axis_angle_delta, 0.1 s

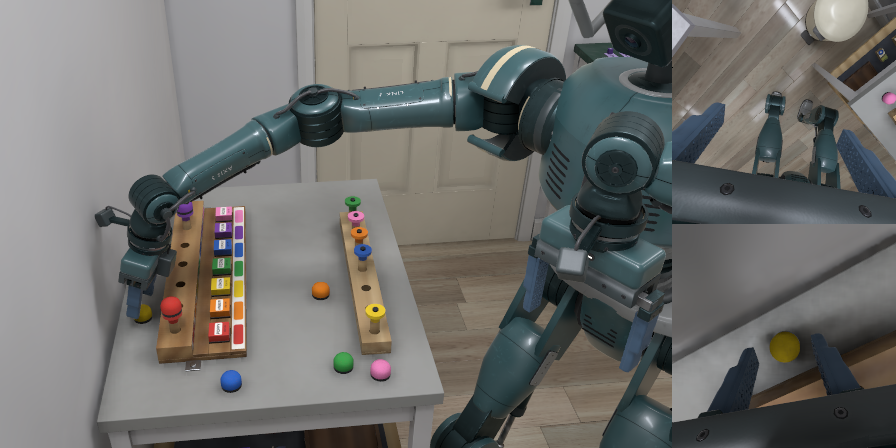R 607 -511 40, 18 -18 -97, -75 -66 -2, 53. L 388 150 308, 0 0 -100, 0 -100 0, 110. Base. Camera 953 425 819, -53 -64 -55, -77 64 0

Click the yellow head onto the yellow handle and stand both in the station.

right position: 0.0 0.0 -1.8; rotation: -0.06 -0.09 -0.99 0.5; gripper: 4.4
left position: 0.0 0.0 0.0
base: 0.0 0.0 0.0
